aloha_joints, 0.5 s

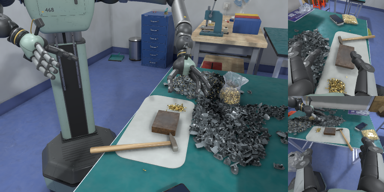R joints 24 37 -15 134 -71 -23 164, 495 -49 252, 49 72 -49, 85 -53 7, 126, tips 0 -75 145, 23 74 147, 0 74 147, -23 74 147. L joints 64 81 -91 105 -6 2 167, 617 355 136, 74 -44 -51, -50 -87 1, 82, tips 0 50 149, 23 -89 139, 0 -50 150, -23 -89 139. Torso joints 694. Camera 1235 -85 501, -81 36 -47, 40 92 1
[1.109, 1.418, -1.596, 1.840, -0.097, 0.033, 2.915, 0.65, 0.000, 0.050, 0.149, 0.023, -0.089, 0.139, 0.000, -0.050, 0.150, -0.023, -0.089, 0.139, 0.414, 0.652, -0.253, 2.345, -1.239, -0.402, 2.866, 1.00, 0.000, -0.075, 0.145, 0.023, 0.074, 0.147, 0.000, 0.074, 0.147, -0.023, 0.074, 0.147, 0.694]

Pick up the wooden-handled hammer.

[1.109, 1.419, -1.596, 1.840, -0.097, 0.033, 2.915, 1.00, 0.000, 0.077, 0.144, 0.023, -0.074, 0.147, 0.000, -0.073, 0.147, -0.023, -0.074, 0.147, 0.414, 0.652, -0.253, 2.345, -1.239, -0.402, 2.866, 1.00, 0.000, -0.075, 0.145, 0.023, 0.074, 0.147, 0.000, 0.074, 0.147, -0.023, 0.074, 0.147, 0.694]
